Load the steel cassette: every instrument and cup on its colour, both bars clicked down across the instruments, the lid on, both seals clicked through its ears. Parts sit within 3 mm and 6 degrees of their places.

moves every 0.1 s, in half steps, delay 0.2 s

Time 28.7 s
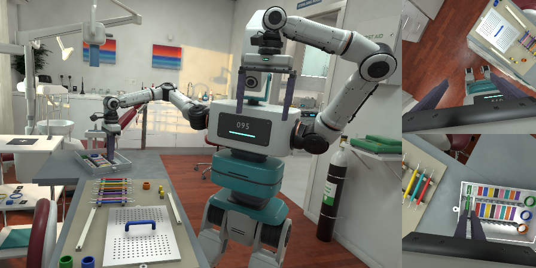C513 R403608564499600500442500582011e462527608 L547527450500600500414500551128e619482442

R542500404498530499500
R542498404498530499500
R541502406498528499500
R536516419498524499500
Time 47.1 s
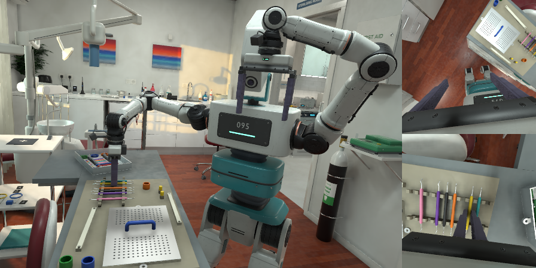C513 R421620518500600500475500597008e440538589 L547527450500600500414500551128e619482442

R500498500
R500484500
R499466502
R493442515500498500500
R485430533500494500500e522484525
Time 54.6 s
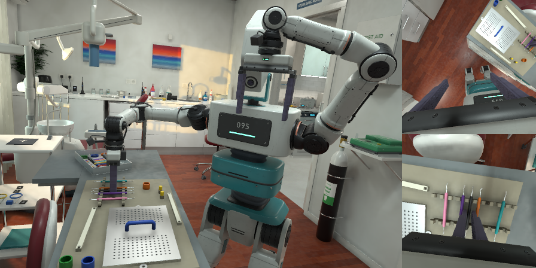C513 R425620501500600500475500597015e432552575 L547527450500600500414500551128e619482442

hold
hold
R500496500
R500484500
R498466503
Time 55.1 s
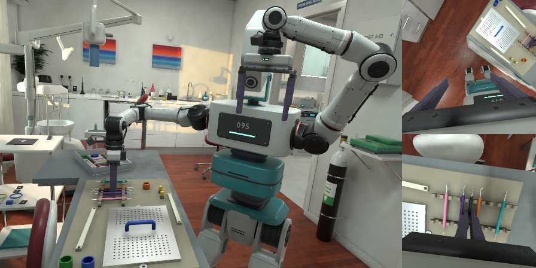C513 R425620501500600500475500597008e432552575 L547527450500600500414500551128e619482442

R493444515500498500500
R488430530500496500500
R473450559500492500500
R462480585500488500500
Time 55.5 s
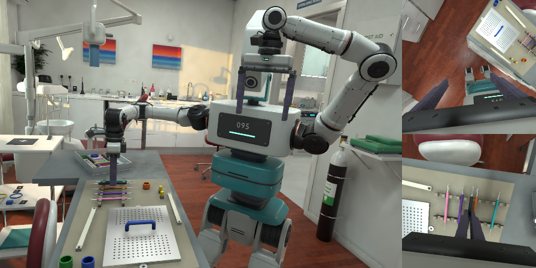C513 R424609504499600500474500597008e433548578 L547527450500600500414500551128e619482442

R458496596500486500500e549440570
R457500598500486500500
R456500595500486500500
R457500598503486499500
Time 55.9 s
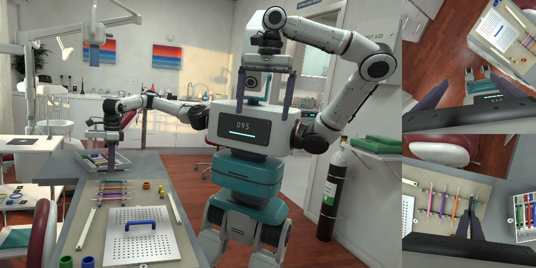C513 R415607523500600499464501593008e444535593 L547527450500600500414500551128e619482442

R457500598502486501500
R457500598500486500500
R458500596500486500500e535486526
R458500596502486501500e529494522
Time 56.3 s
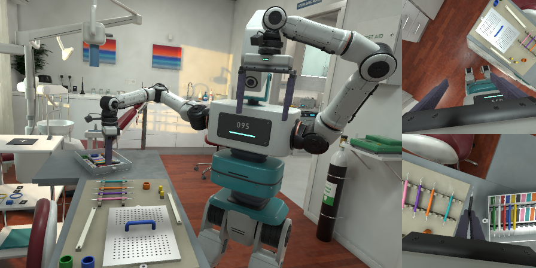C513 R404607547500600499454501589008e454527602 L547527450500600500414500551128e619482442

R455500597502486501500e523494516
R457500598502486501500e518498513
R458500596502486501500
R459502594502486501500
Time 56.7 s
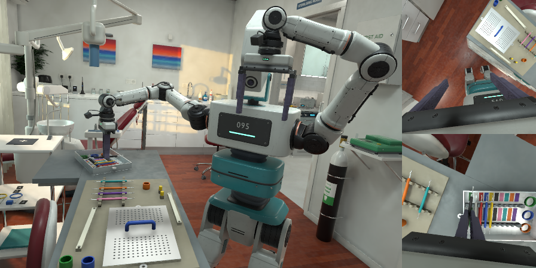C513 R395607568500600499445501583008e459527605 L547527450500600500414500551128e619482442

R463514583502488501500
R469526566502490501500
R482530538502494501500
R493528515
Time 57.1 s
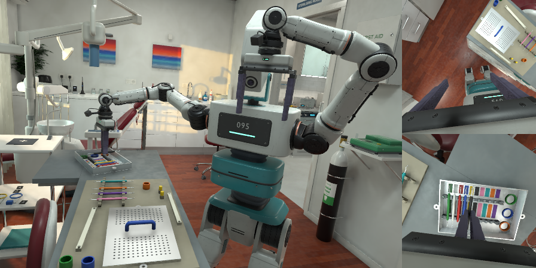C513 R388610584500600499438501579008e459528606 L547527450500600500414500551128e619482442

R498518503
R500510500
hold
hold
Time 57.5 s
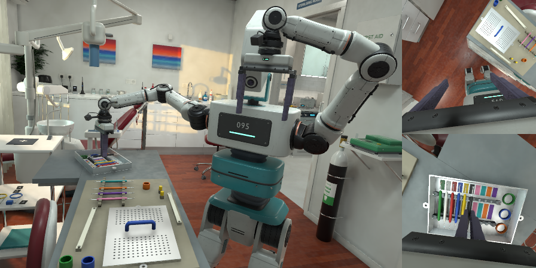C513 R387614586500600500438500578008e458529606 L547527450500600500414500551128e619482442

hold
R500514500
R500528500500498500500
R498532499
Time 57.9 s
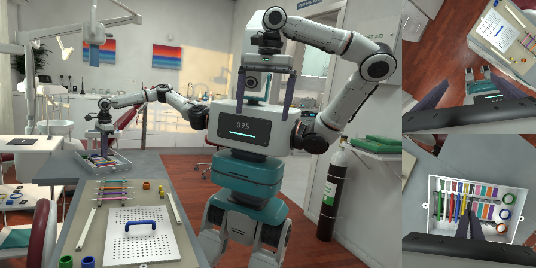C513 R387615586500600500438500578008e458529605 L547527450500600500414500551128e619482442

R500526500
R500516500
R500508500500500500510
R500504500500500500503
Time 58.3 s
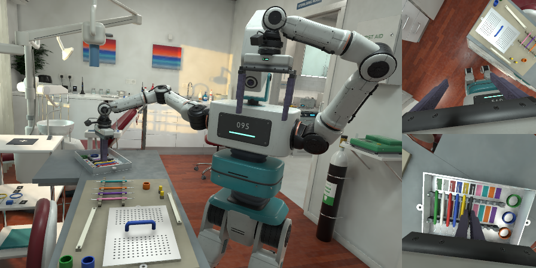C513 R387621586500600500437500578008e457530605 L547527450500600500414500551128e619482442

hold
hold
hold
hold
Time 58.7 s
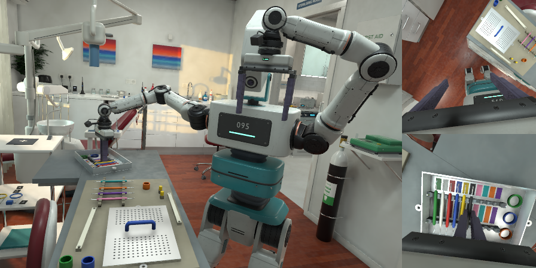C513 R387621586500600500437500578011e456531605 L547527450500600500414500551128e619482442

hold
hold
R500482500e504504505
R500462496
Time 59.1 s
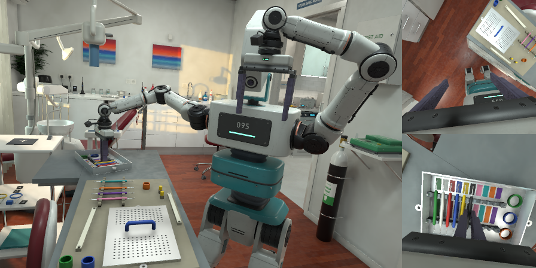C513 R387621586500600500437500578011e456531605 L547527450500600500414500551128e619482442

R508440484500502500500
R516432465500506500500
R529452433500508500500
R537482408500510500504
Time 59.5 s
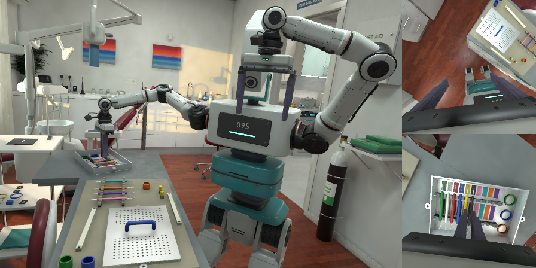C513 R389610582499600500439500579011e459528606 L547527450500600500414500551128e619482442

R541498398501512498500
R541500398499512497500e483508490
R542500397498512499500
R542500397498512499500
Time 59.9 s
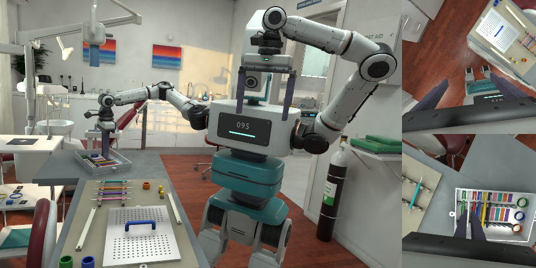C513 R397607561500600501445499584015e457527604 L547527450500600500414500551128e619482442

R544500398498512499500
R541500398498514499500
R541500398498514499500
R544500398498512499500
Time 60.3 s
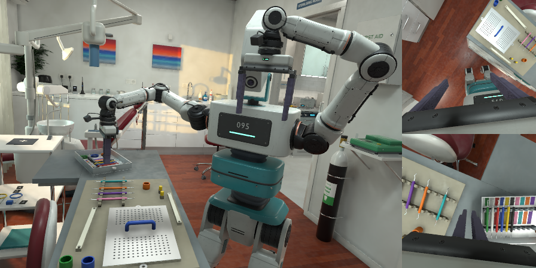C513 R408607536500600500455500589015e450530599 L547527450500600500414500551128e619482442

R543500400500512500500
R541500398500512500500
R542500397498512499500
R542500397498512499500
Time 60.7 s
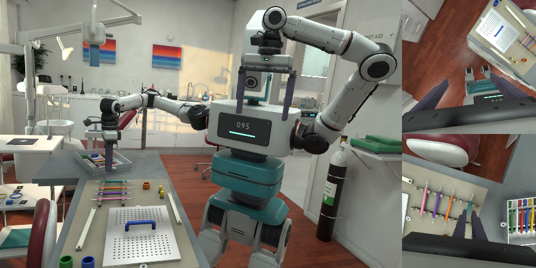C513 R416607517499600501462499593015e439540588 L547527450500600500414500551128e619482442

R541500398500512500500
R540502400500512500500e466558402
R536512410500512500500e477546407
R531524425500510500500
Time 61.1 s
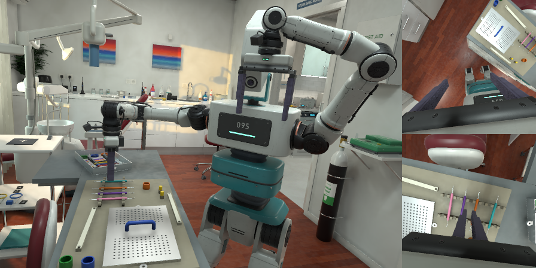C513 R425607494500600500471500596015e430554568 L547527450500600500414500551128e619482442

R521532454
R507528481497502501500
R500520496
R500512500
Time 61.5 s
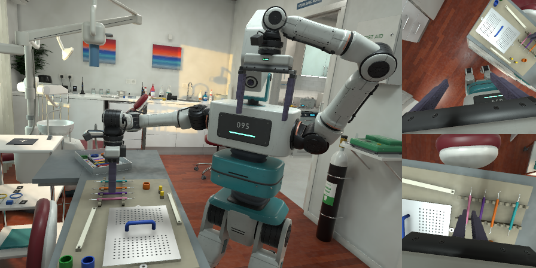C513 R429613483500600501476499597015e428561557 L547527450500600500414500551128e619482442

R500506500
hold
hold
R502512501
